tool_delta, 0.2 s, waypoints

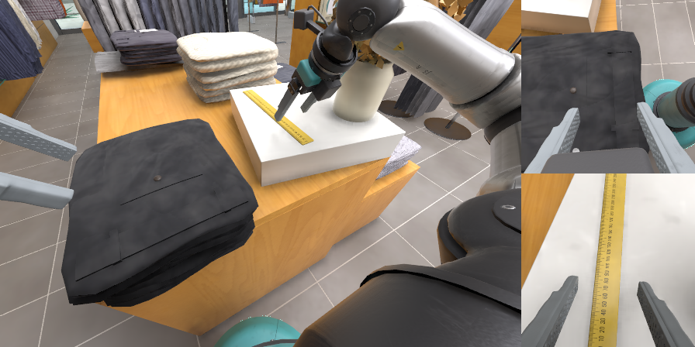R 74 228 413, -24 86 46, 87 -2 49, 64. L -197 133 130, 47 84 28, 52 0 -86, 62. Camera 357, 0 73 68, 100 0 0

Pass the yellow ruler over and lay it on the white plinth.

R501501462500500500500 L500500500
